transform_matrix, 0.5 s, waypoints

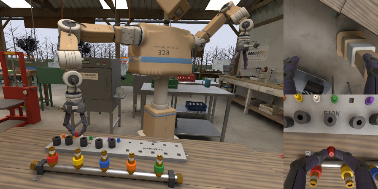R 220 -573 963, 0 0 -100, 51 86 0, 9, tips 0 -12 146, 0 13 146. L 303 359 1261, 0 0 -100, 0 -100 0, 126, tips 0 75 146, 0 -74 147. Base. Camera 848 -580 1275, -87 44 -23, 44 90 4
right matrix: -0.859 0.512 -0.004 0.220 0.512 0.859 0.004 -0.573 0.005 0.001 -1.000 0.963; gripper: 0.009; thumb: 0.000 -0.012 0.146; index: 0.000 0.013 0.146
left matrix: 1.000 0.000 -0.002 0.303 0.000 -1.000 0.000 0.359 -0.002 0.000 -1.000 1.261; gripper: 0.126; thumb: 0.000 0.075 0.146; index: 0.000 -0.074 0.147
base: 0.000 0.000 0.000

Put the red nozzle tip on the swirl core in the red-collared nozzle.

right matrix: -0.859 0.512 -0.005 0.278 0.512 0.859 -0.002 -0.655 0.003 -0.004 -1.000 0.983; gripper: 0.000; thumb: 0.000 -0.007 0.144; index: 0.000 0.006 0.144
left matrix: 1.000 0.000 -0.001 0.303 0.000 -1.000 -0.001 0.359 -0.001 0.001 -1.000 1.261
